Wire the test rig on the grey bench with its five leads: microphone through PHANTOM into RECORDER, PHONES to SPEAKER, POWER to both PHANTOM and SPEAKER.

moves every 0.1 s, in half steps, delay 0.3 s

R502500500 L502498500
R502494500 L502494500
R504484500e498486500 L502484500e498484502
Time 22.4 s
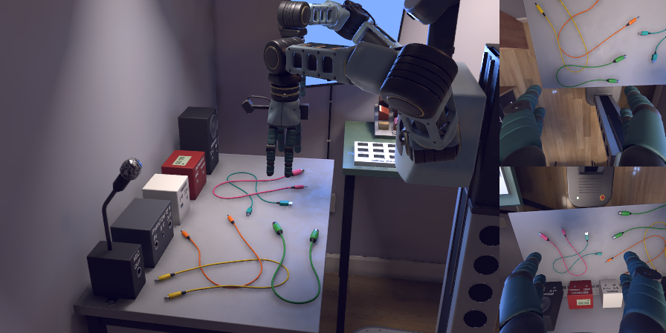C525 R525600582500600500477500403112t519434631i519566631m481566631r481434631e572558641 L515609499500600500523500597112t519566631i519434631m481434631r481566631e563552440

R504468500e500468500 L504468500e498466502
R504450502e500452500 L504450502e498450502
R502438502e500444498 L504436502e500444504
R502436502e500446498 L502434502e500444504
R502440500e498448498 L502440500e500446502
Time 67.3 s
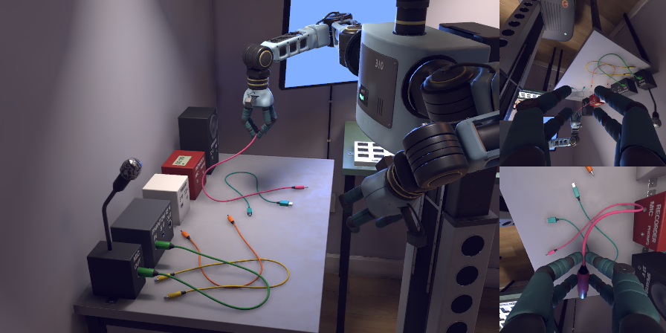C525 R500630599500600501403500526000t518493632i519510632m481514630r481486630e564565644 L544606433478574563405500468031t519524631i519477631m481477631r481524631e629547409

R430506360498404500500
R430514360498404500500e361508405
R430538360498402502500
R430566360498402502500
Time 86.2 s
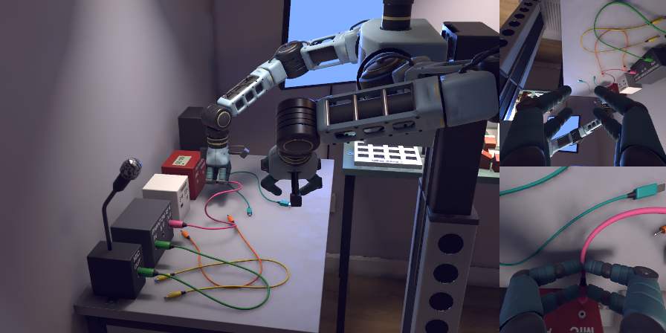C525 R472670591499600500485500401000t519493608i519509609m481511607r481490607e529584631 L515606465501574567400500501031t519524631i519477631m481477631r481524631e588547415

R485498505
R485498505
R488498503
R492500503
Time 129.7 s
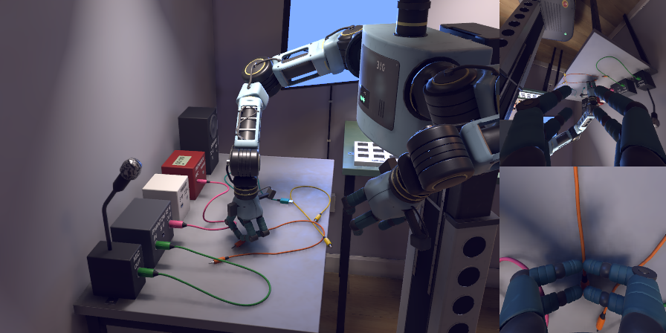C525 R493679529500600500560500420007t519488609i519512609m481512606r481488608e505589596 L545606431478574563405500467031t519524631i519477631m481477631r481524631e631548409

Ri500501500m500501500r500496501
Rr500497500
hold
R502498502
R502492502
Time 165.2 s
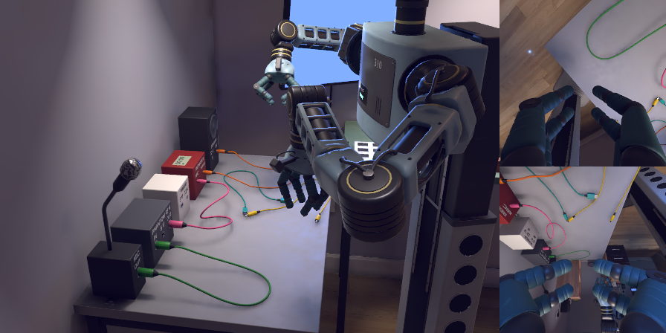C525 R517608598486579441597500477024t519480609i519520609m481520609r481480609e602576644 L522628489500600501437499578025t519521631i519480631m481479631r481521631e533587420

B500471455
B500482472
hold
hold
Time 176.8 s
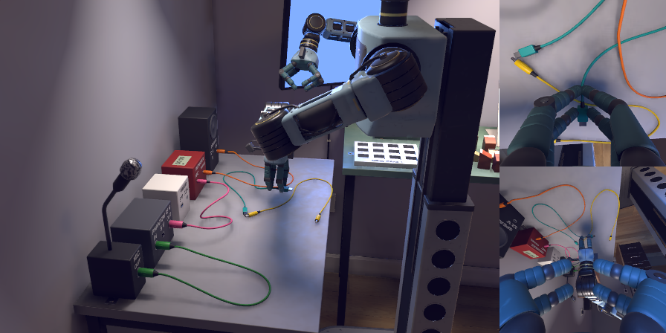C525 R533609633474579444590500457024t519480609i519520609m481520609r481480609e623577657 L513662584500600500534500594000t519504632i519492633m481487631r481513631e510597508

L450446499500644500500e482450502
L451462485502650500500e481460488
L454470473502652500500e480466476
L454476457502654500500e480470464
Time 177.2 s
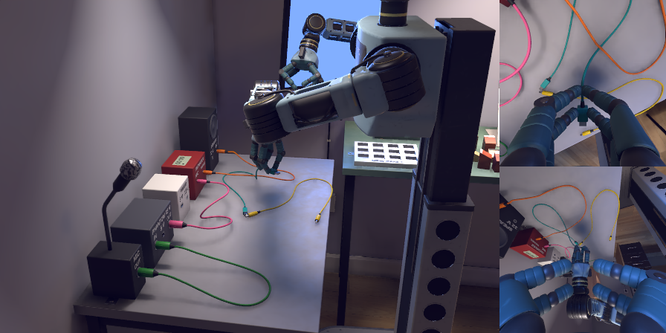C525 R533609633474579444590500457024t519480609i519520609m481520609r481480609e623577657 L507651586500600500579500561000t519504632i519492632m481487631r481513631e507589509

L451480445500654500500e481472454
L447484432500654500500e482476442
L440490421500652500500e482476436
L430496413500652498500
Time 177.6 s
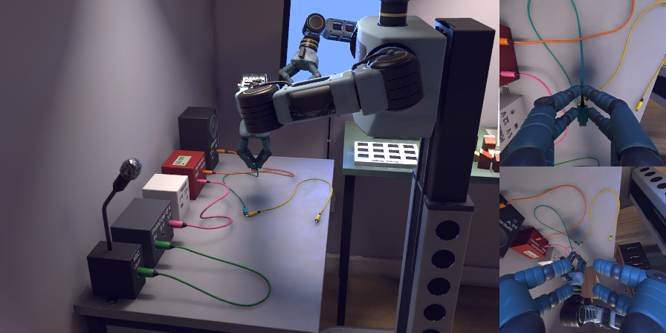C525 R533609633474579444590500457024t519480609i519520609m481520609r481480609e623577657 L498646581500600501597500476000t519504632i519493632m481487631r481513631e504583505

L419506407500650498500
L409520410500634498500
L404534420500612500500
L406552438500574500500
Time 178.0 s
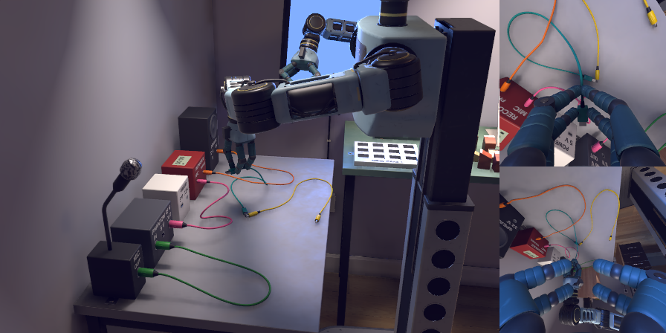C525 R533609633474579444590500457024t519480609i519520609m481520609r481480609e623577657 L486644566502600501532500405000t519504632i519493632m481487631r481513631e500578491

L416564457500540502500
L436572473
L459572486e507526531
L479560494
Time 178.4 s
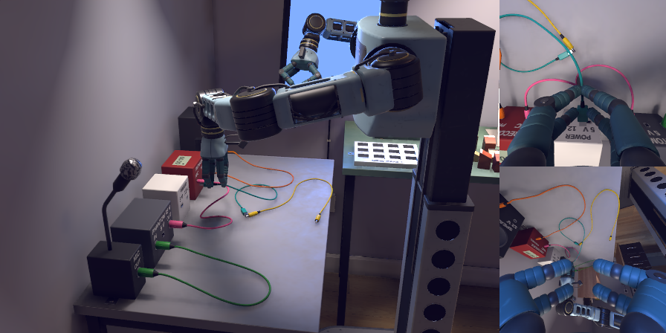C525 R533609633474579445590500457024t519480609i519520609m481520609r481480609e623577657 L471651556503600501483501401000t519504632i519493632m481487631r481513631e500579487

L492542497
L500524498500500502500
hold
hold
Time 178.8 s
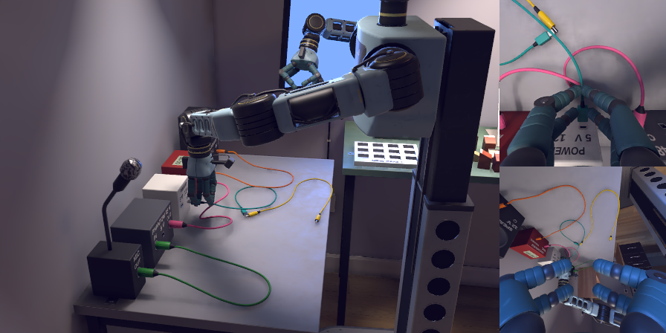C525 R533609633474579445590500457024t519480609i519520609m481520609r481480609e623577657 L464663553502600500480501402000t519504632i519493632m481487631r481513631e502585491

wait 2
L500500500
L498500500500500502500
L496500502500500504500
L492498501
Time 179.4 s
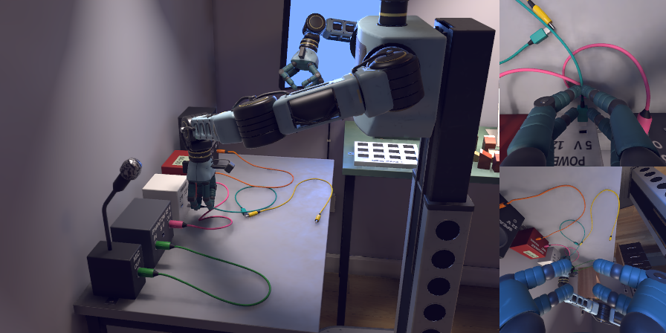C525 R533609633474579445590500457024t519480609i519520609m481520609r481480609e623577657 L464664553502600500480500402000t519504632i519493632m481487631r481513631e502585492

L488498501
L486498501
L488500501
L488500501
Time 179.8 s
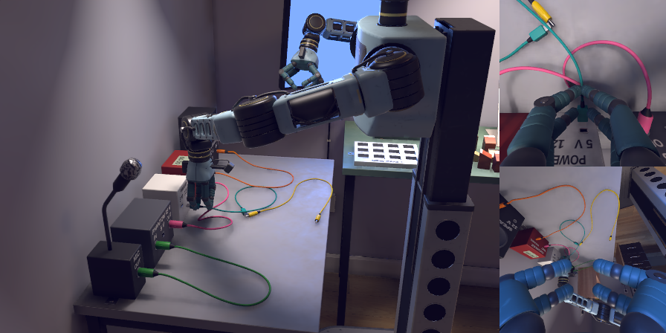C525 R533609633474579445590500457024t519480609i519520609m481520609r481480609e623577657 L462665554500600500480500402000t519504632i519493632m481487631r481513631e502585493

L490498499
L494498499
L498498500
hold
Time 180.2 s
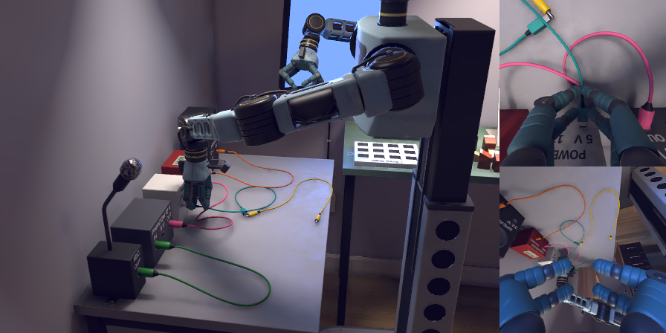C525 R533609633474579445590500457024t519480609i519520609m481520609r481480609e623577657 L460665554500600500480500402000t519504632i519492632m481487631r481513631e502586495

hold
hold
L498498500
L496498500
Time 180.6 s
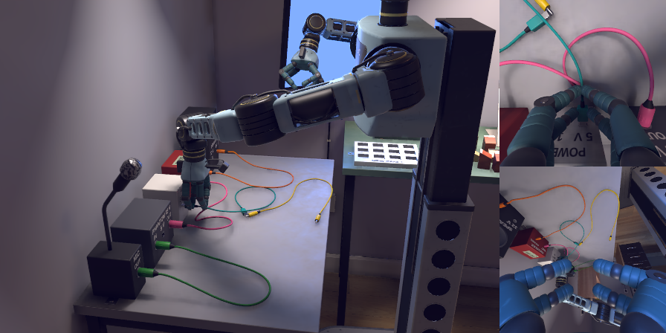C525 R533609633474579445590500457024t519480609i519520609m481520609r481480609e623577657 L459665554500600500480500402000t519504632i519492632m481487631r481513631e502586496

L490498501
L486498501
L484500502
L482500502502500502500
L482500502
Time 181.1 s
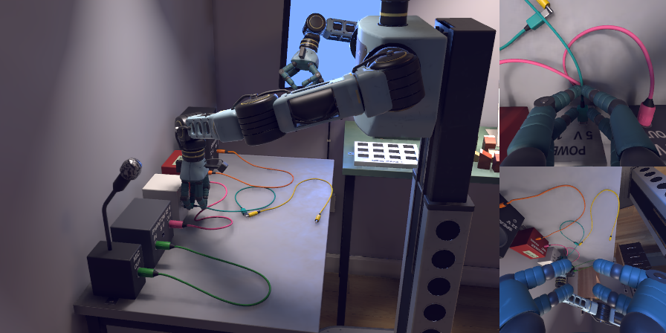C525 R533609633474579445590500457024t519480609i519520609m481520609r481480609e623577657 L458664554501600500480500402000t519504632i519493632m481487631r481513631e503586497

L486500501
hold
hold
hold
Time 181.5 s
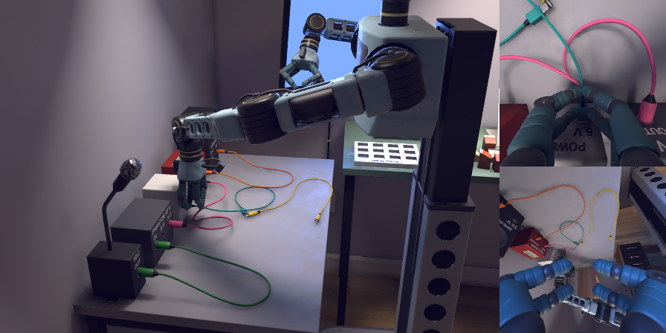C525 R534609632474579445590500457024t519480609i519520609m481520609r481480609e623577658 L457665555501600500480500402000t519504632i519492632m481487631r481513631e503586499

L496500500
L502500498
L504500498
L504498498
L504498498
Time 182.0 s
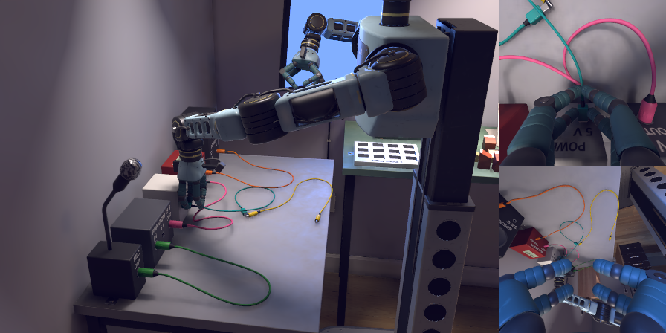C525 R534609633474579445590500457024t519480609i519520609m481520609r481480609e623577657 L457665555501600500480500402000t519504632i519493632m481487631r481513631e503586499

hold
hold
hold
L502498498500500500500t500476485i500536474m500532480r500466479
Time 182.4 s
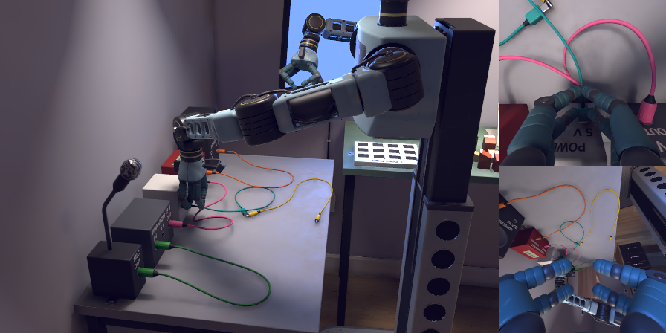C525 R533609633474579445590500457024t519480609i519520609m481520609r481480609e623577658 L457665555500600500480500402000t519504632i519493632m481487631r481513631e503586497

Lt500492493i500518488m500518491r500481490
Lt500510499i500495497m500499499r500501499
Lt500516500i500486499m500492501r500508500
Lt500519501i500483500m500491501r500508500
L504498498t500512501i500487501m500491501r500508500
L510494497t500504500i500495500m500496500r500503500
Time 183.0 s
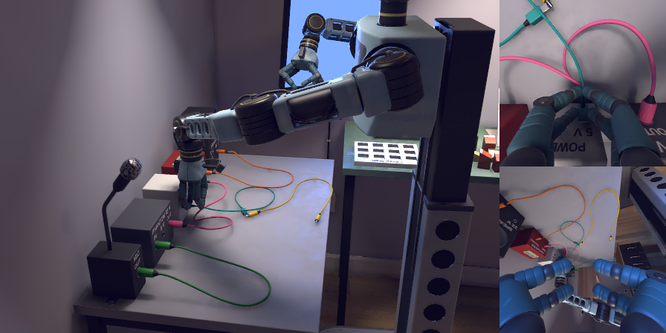C525 R533609633474579445590500457024t519480609i519520609m481520609r481480609e623577657 L457665555500600500480500402000t519506630i519493631m481486631r481515631e503586497

L519484496i500499500m500499500
L535460491r500499500
L551438491500498500500m500501500
L555432496500488500500e489464453
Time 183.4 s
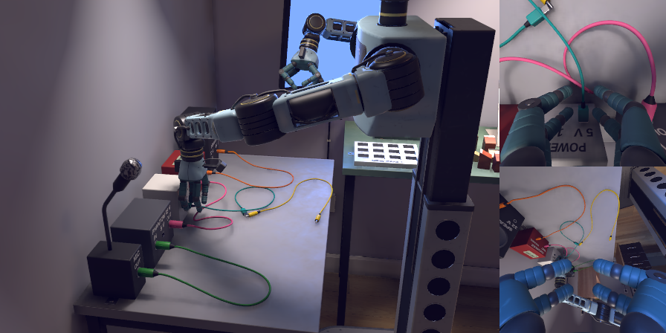C525 R533609633474579445590500457024t519480609i519520609m481520609r481480609e623577657 L458664555500600500480500402028t519523631i519478631m481477631r481523631e502585496

L552442505500474500500
L545462517500450498500
L540480524500426498500
L539492528500408498500
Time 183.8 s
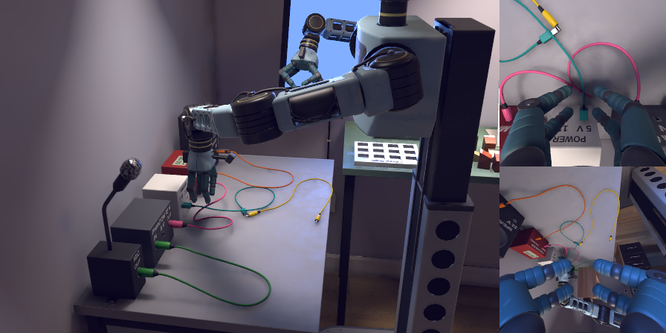C525 R533609633474579444590500457024t519480609i519520609m481520609r481480609e623577657 L465656554499600500482500402028t519522631i519478631m481478631r481522631e501582489

L539498528500398500500e503508514
L539500528500392500500e502506518
L539500528502392500500e502508516
L539498530502392500500e504512517
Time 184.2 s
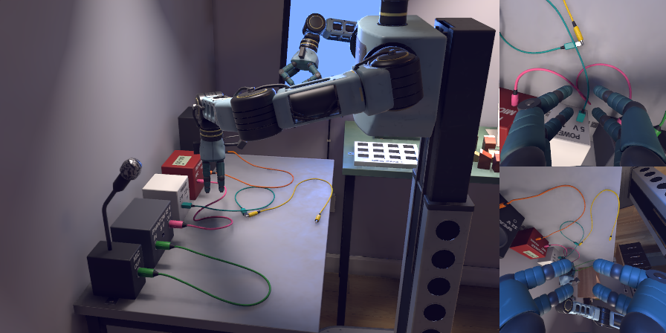C525 R533609633474579444590500457024t519480609i519520609m481520609r481480609e623576657 L472651558500600500519500402028t519522631i519478631m481478631r481522631e501580488

L537498530502392500500e504512519
L539498530500390500500e506514523
L537500528500392500500e506512523
L537508528500394500500e508516523
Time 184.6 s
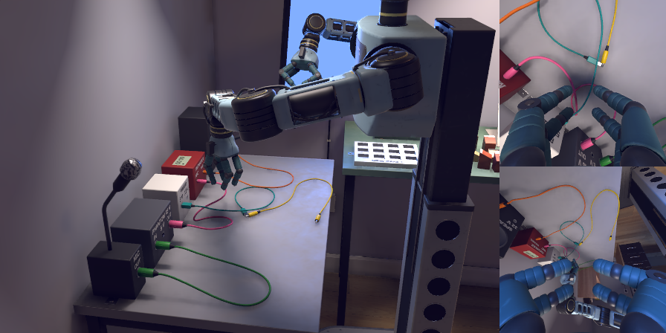C525 R533609633474579445590500457024t519480609i519520609m481520609r481480609e623577657 L478651563500600500573500432028t519522631i519478631m481478631r481522631e501582491

L536520526502400500500e510524523
L530540521502416500500e512530521
L522554516502438500500
L515554508500462500500
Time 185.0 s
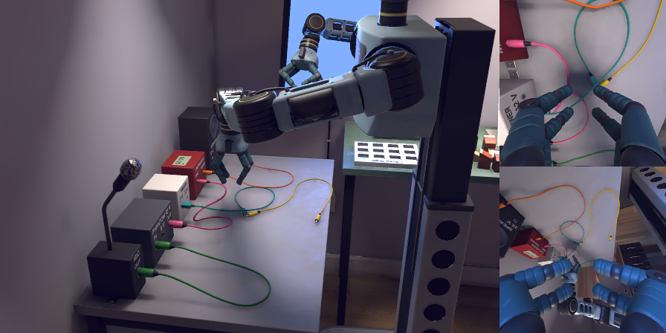C525 R533609633474579445590500457024t519480609i519520609m481520609r481480609e623577657 L485652569500600500600500496028t519522631i519478631m481478631r481522631e502585496

L508542503
hold
L502510496
hold
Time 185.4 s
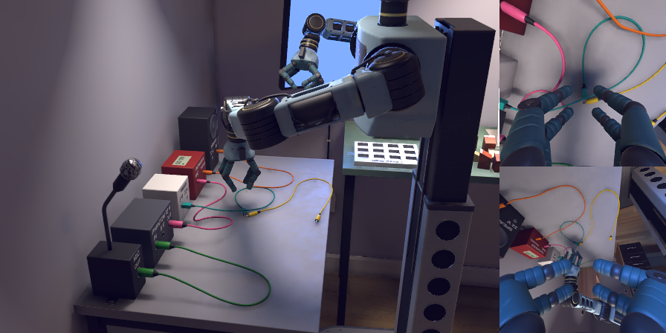C525 R533609633474579445590500457024t519480609i519520609m481520609r481480609e623577657 L488660572501600500596499529028t519522631i519478631m481478631r481522631e504589498

hold
hold
L499506506500500502500t500499500i500501500m500502500r500499500
L497514512500498502500t500496499i500506499m500507498r500494499
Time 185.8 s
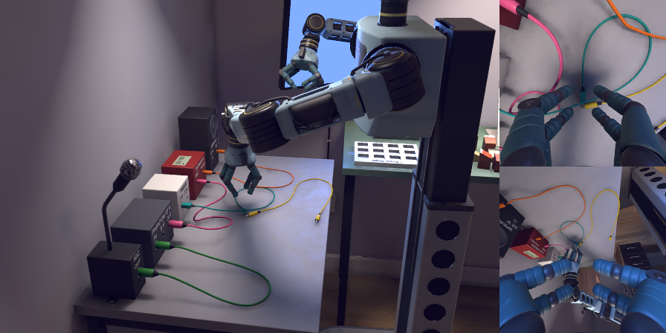C525 R533609633474579445590500457024t519480609i519520609m481520609r481480609e623577657 L489663572500600500595500532028t519522631i519478631m481478631r481522631e505591499

L497528514t500499500i500501500m500501500r500499500
L497542510m500499500
L500550504
L502552500
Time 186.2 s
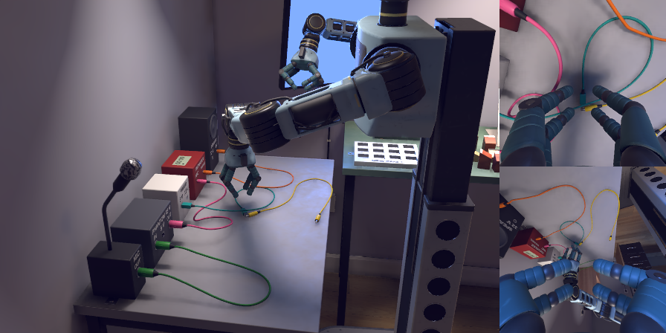C525 R533609633474579445590500457024t519480609i519520609m481520609r481480609e623577657 L488665573500600500595500533023t519520631i519481631m481482630r481519631e506592501

L502544498
L502532496
L503518492
L505508490
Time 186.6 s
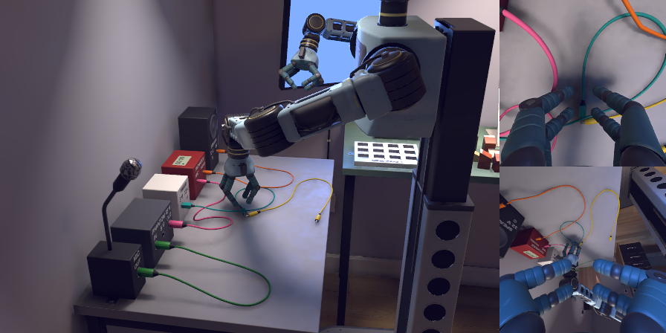C525 R533609633474579445590500457024t519480609i519520609m481520609r481480609e623577657 L488674574500600500595500533025t519521631i519480631m481480631r481520631e508596504

L505502488
L503500488
L503498490
hold
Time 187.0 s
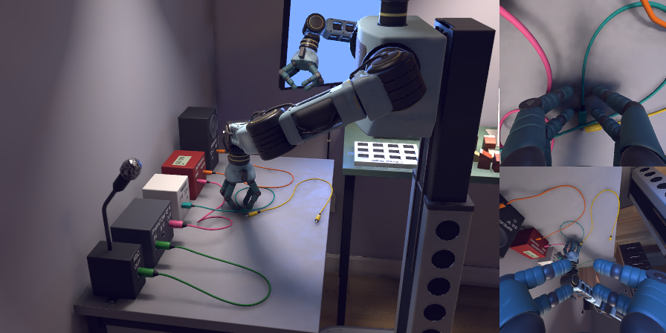C525 R533609633474579445590500457024t519480609i519520609m481520609r481480609e623577657 L488676573500600500595500533025t519521631i519480631m481480631r481520631e509597503

hold
hold
L500500498t500495500i500504500m500505500r500496500
L500502498
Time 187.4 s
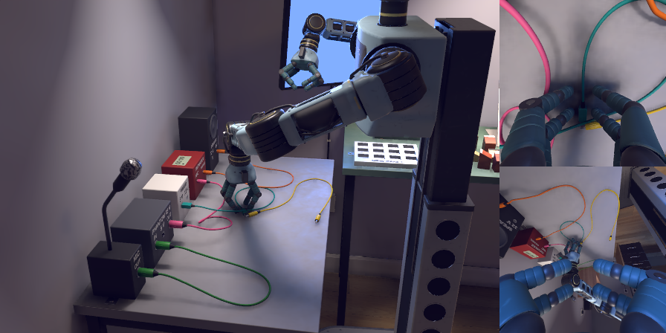C525 R533609633474579445590500457024t519480609i519520609m481520609r481480609e623577657 L488676572500600500595500533025t519521631i519480631m481480631r481520631e508597502

Lt500495500i500504500r500496500
Lt500495500i500504500m500505500r500496500
L502500498t500495500i500504500m500505500r500496500
Lt500495500i500504500m500505500r500496500
Lt500495500i500504500m500505500r500496500
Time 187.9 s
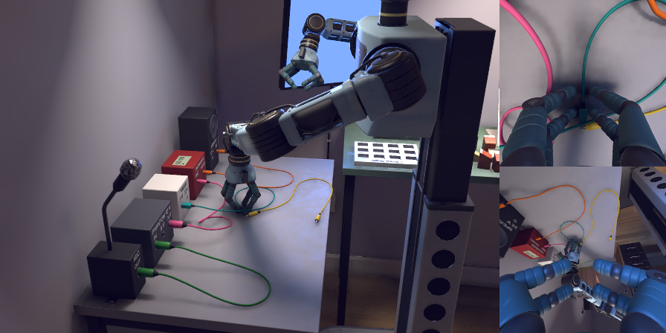C525 R533609633474579445590500457024t519480609i519520609m481520609r481480609e623577657 L488676572500600500595500533016t519516631i519483631m481484631r481517631e508597502

Lt500495500i500504500m500499500r500501500
Lt500495500i500504500m500499500r500501500
Lt500495500i500504501
Lt500495500i500504501
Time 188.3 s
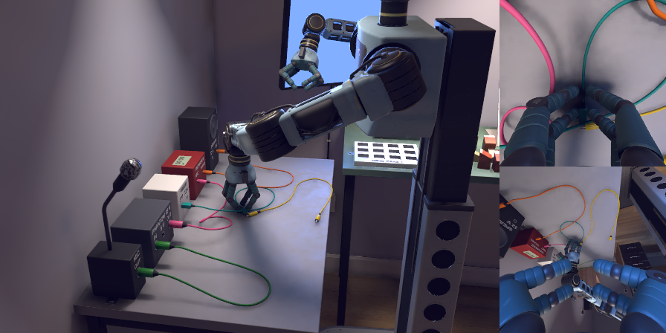C525 R533609633474579445590500457024t519480609i519520609m481520609r481480609e623577657 L488676572500600500595500533006t519510631i519488631m481487632r481514631e508597502

Lt500495500i500505500
Lt500494500i500507500
Li500508499
Li500509499
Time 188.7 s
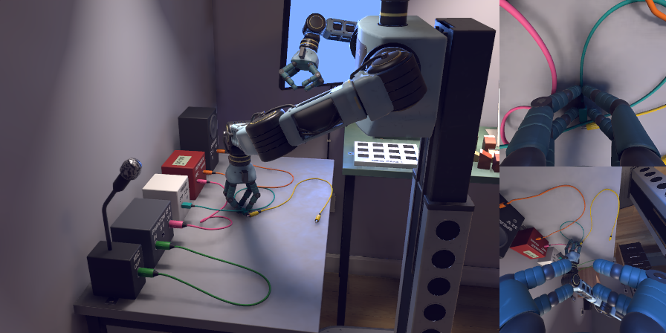C525 R533609633474579445590500457024t519480609i519520609m481520609r481480609e623577657 L489676572500600500595500533000t519506632i519491632m481486631r481515631e508597502

Lt500492496i500510495m500507498r500494498
Lt500486493i500518490m500515494r500485494
Lt500481489i500526485m500523489r500478490
Lt500481489i500528484m500523488r500477489
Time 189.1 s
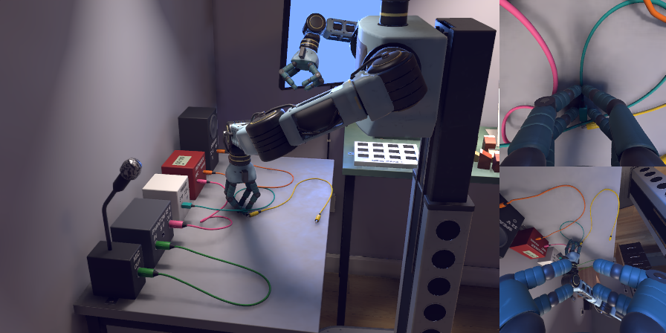C525 R533609633474579445590500457024t519480609i519520609m481520609r481480609e623577657 L488676572499600500595501533000t519505633i519492634m481487631r481515631e508597502

hold
hold
hold
L500502504t499476485i500536476m500531481r500469482
L497500510t499473482i500540470m500535476r500465477
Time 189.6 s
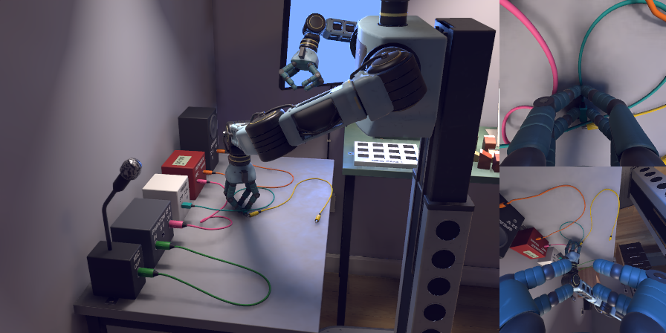C525 R533609633474579445590500457024t519480609i519520609m481520609r481480609e623577657 L488676572499600500594501533000t519503632i519492633m481489631r481512631e508597502

L494498521m500536475r500465476
L493494529
L493484529i500540469
L494468523e498480522
L497438512e486468501
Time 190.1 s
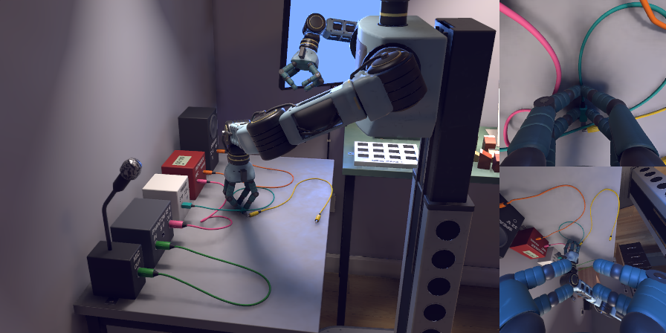C525 R533609633474579445590500457024t519480609i519520609m481520609r481480609e623577657 L487676575500600500594500533000t519502631i519492633m481489631r481512630e509597506

L498410500e476458483
L497380490e469448469
L494362481e468442463
L491352469e468438457
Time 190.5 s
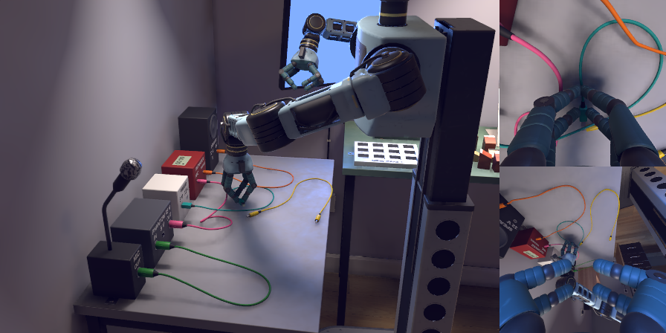C525 R533609633474579444590500457024t519480609i519520609m481520609r481480609e623577657 L486667578500600500594500533000t519502631i519492632m481489631r481512630e507592507

L490352457e471434451
L492358437500506500500
L496368419500514500500
L506384400498534498500
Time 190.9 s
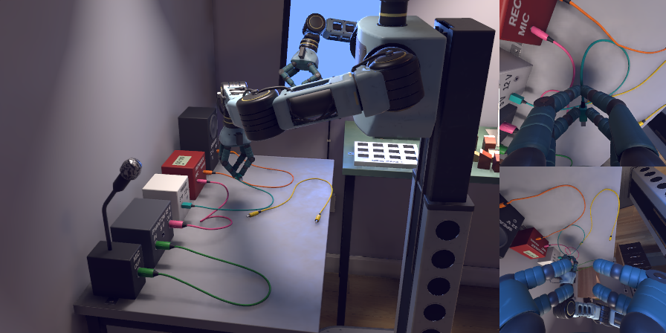C525 R533609633474579444590500457024t519480609i519520609m481520609r481480609e623577657 L485643574499600500595501533000t519502631i519492632m481489631r481512630e502582499

L514400385498554498500
L521418369498570498500
L523434358498578498500t500474482
L522452347498584500500e536476361
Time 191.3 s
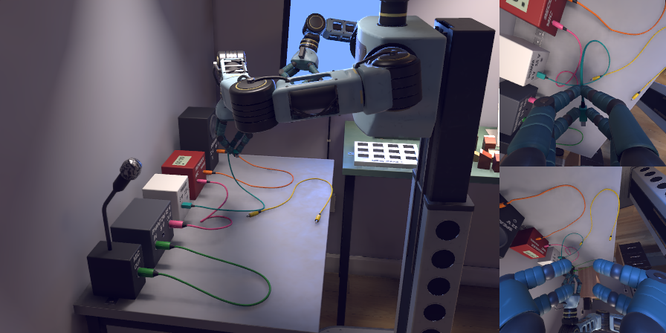C525 R533609633474579444590500457024t519480609i519520609m481520609r481480609e623577657 L485623559499600501599501517000t519502631i519492632m481489631r481512630e499574483

L520466339496586500500
L515478331496586498500
L510488324496584498500
L504498320496584498500
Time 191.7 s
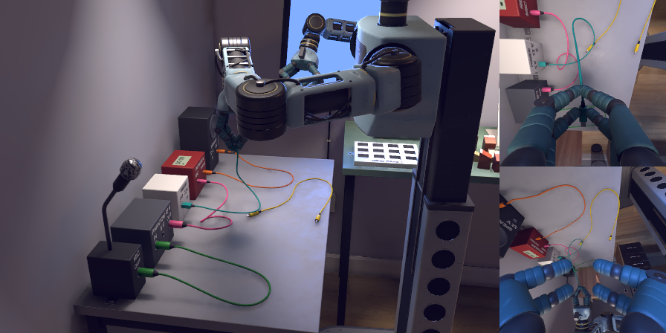C525 R533609633474579444590500457024t519480609i519520609m481520609r481480609e623577657 L488614538499600502597502476000t519501631i519492632m481489631r481512630e502571466

L498508319498586498500
L490522322498586498500
L481536329498586498500
L464564356496586500500
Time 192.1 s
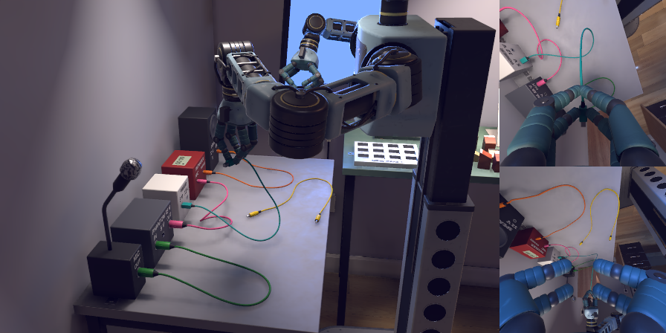C525 R533609633474579444590500457024t519480609i519520609m481520609r481480609e623576657 L489612509499600501574502433000t519501631i519492632m481489631r481512630e516569442

L453588391496586500500
L445604450496584502500
L443608504498582502500
L444602555498568502500e429536547
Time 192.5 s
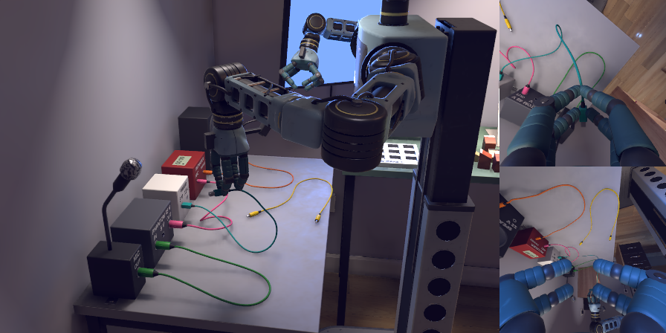C525 R533609632474579445590500457024t519480609i519520609m481520609r481480609e623576657 L485619483500600502533501406000t519501631i519492632m481489631r481512630e536568427

L445592587498552502500
L443578609498530502500
L441566623
L439562626
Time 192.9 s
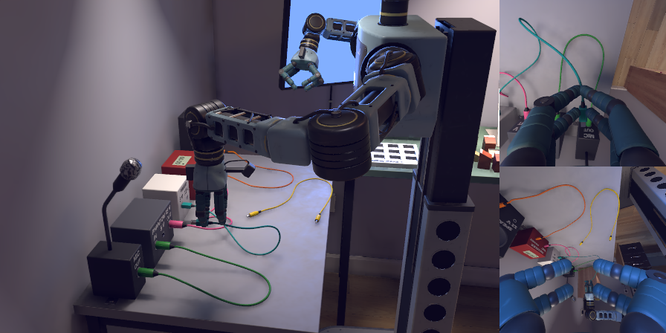C525 R533609632474579445590500457024t519480609i519520609m481520609r481480609e623577657 L474639486501600500486500401000t519501631i519492632m481489631r481512630e528575432

L439562624
L449574601
L464582575
L480572540
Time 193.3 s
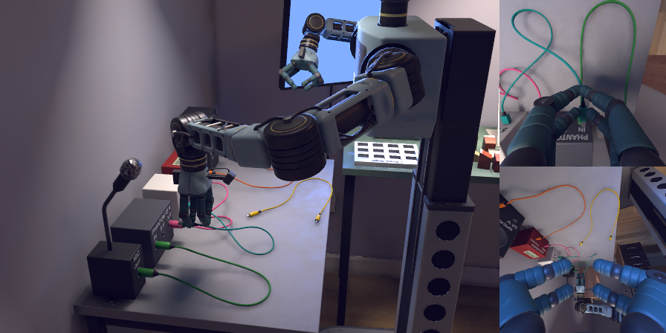C525 R533609633474579445590500457024t519480609i519520609m481520609r481480609e623577657 L463650506502600499480500402000t519501631i519492632m481489631r481512630e513582450

L490556517
L498532504
hold
hold
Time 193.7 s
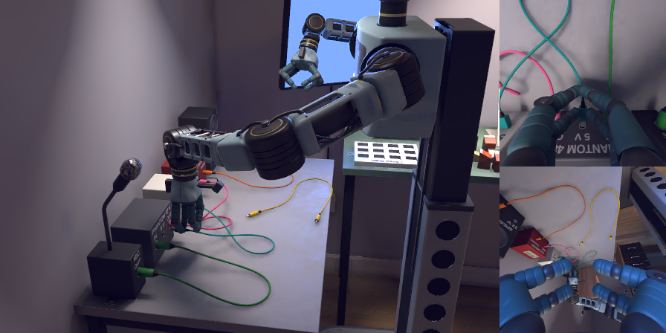C525 R533609633474579445590500457024t519480609i519520609m481520609r481480609e623577657 L458662516501600499480500402000t519501631i519492632m481489631r481512630e508588462

hold
hold
L500500498
L498502498
L492502499502500502500
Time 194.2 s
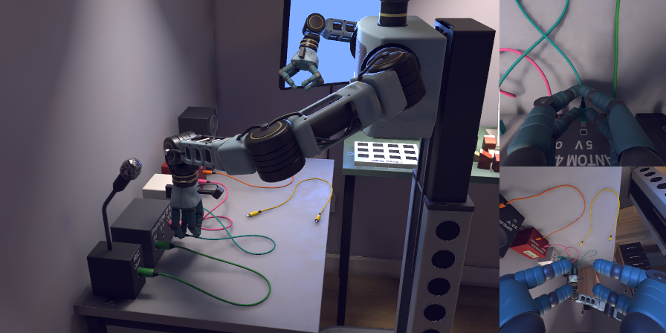C525 R533609633474579445590500457024t519480609i519520609m481520609r481480609e623577657 L458664516501600500480500402000t519501631i519492632m481489631r481512630e508589462

L488502501
L484502502
L484500502
L484498502
L484498502
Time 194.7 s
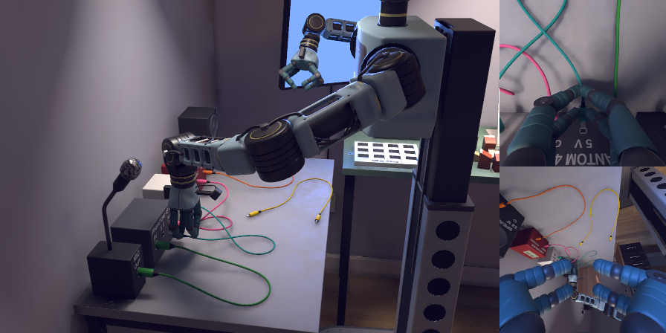C525 R533609633474579445590500457024t519480609i519520609m481520609r481480609e623577657 L456664516500600500480500402000t519501631i519492632m481489631r481512630e508589463

L486498501e493492513
L492500501
L494498499
hold
